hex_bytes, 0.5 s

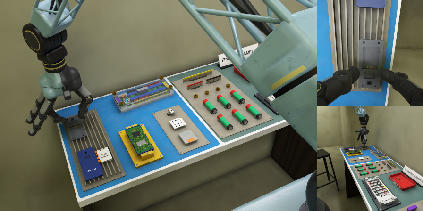R -314 607 738, 0 100 0, -92 0 -40, 34, tips 0 -30 176, 30 121 160, 0 27 178, -30 122 160. Base. Camera 670, -4 62 78, 100 7 0

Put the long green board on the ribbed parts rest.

C0049879F800800800CC98007EC8168008147E980082681180080A7F6800800800
